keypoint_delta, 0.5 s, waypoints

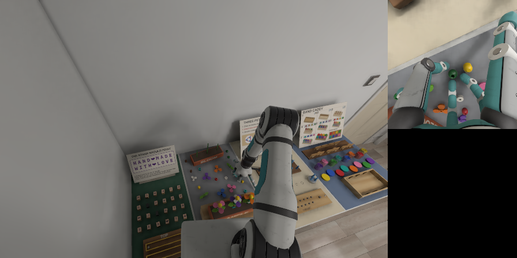R 311 993 504, -1 100 1, -89 0 -46, 33, tips 0 -24 147, 110 -36 132, 15 20 147, -15 20 146, -110 -36 132. Base. Camera 1009, 0 72 69, 100 0 0

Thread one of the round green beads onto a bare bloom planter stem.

R500500500495500498505500503t500503499i502499498m498498500r502498500l498500498
